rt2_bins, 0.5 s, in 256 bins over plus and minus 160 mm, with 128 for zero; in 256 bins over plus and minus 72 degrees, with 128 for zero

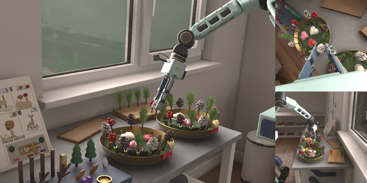R 509 153 163, 6 45 -89, 82 -53 -22, 34. Base. Camera -306 1209 596, 63 -72 -28, -74 -67 6

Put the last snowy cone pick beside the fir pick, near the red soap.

0 126 134 111 129 128 129 198 128 128 128
